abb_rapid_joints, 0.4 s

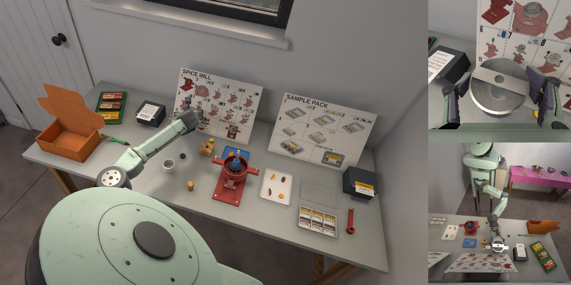R joints -62 92 85 87 -49 -58 123, 953 246 144, 77 28 -58, 35 -94 1, 97. Torso joints 619. Base. Camera 60 -94 1004, 65 15 -74, 30 -95 7
MoveAbsJ [-62.0,92.4,85.5,87.4,-48.9,-58.4,122.8], vmax, fine, tool0;
g_MoveTo 96.8;
Set_torso [619.2];
Set_base [0.0,0.0,0.0];

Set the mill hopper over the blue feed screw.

MoveAbsJ [-58.0,99.2,81.3,90.8,-52.9,-67.4,119.4], vmax, fine, tool0;
g_MoveTo 87.0;
Set_base [0.2,0.0,0.0];
